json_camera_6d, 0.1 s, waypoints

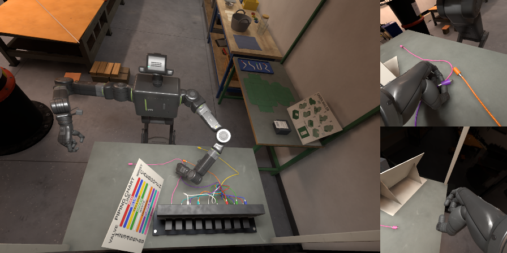R -578 103 919, 21 60 77, -15 80 -58, 15, tips 17 26 106, 17 68 108, 7 43 74, -10 40 66, -22 39 60. L -49 303 1265, 3 28 96, 87 47 -17, 2, tips 18 -34 106, 18 -57 108, 7 -45 62, -10 -43 56, -22 -42 51. Base. Camera 2057, 15 -56 -81
{"right": {"position": [-0.578, 0.103, 0.919], "rotation": [0.966, -0.011, -0.257, -0.145, 0.800, -0.582], "gripper": 0.015, "thumb": [0.017, 0.026, 0.106], "index": [0.017, 0.068, 0.108], "middle": [0.007, 0.043, 0.074], "ring": [-0.010, 0.040, 0.066], "little": [-0.022, 0.039, 0.060]}, "left": {"position": [-0.049, 0.303, 1.265], "rotation": [0.494, -0.838, 0.234, 0.869, 0.466, -0.166], "gripper": 0.002, "thumb": [0.018, -0.034, 0.106], "index": [0.018, -0.057, 0.108], "middle": [0.007, -0.045, 0.062], "ring": [-0.010, -0.043, 0.056], "little": [-0.022, -0.042, 0.051]}, "base": [0.000, 0.000, 0.000]}

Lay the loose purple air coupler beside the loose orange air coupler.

{"right": {"position": [-0.578, 0.102, 0.919], "rotation": [0.966, -0.008, -0.259, -0.151, 0.796, -0.587], "gripper": 0.015, "thumb": [0.017, 0.026, 0.106], "index": [0.017, 0.069, 0.108], "middle": [0.007, 0.044, 0.073], "ring": [-0.010, 0.041, 0.065], "little": [-0.021, 0.039, 0.060]}, "left": {"position": [-0.049, 0.302, 1.264], "rotation": [0.488, -0.842, 0.229, 0.873, 0.462, -0.158], "gripper": 0.000, "thumb": [0.018, -0.037, 0.104], "index": [0.019, -0.053, 0.106], "middle": [0.007, -0.045, 0.065], "ring": [-0.010, -0.042, 0.058], "little": [-0.021, -0.041, 0.052]}, "base": [0.000, 0.000, 0.000]}
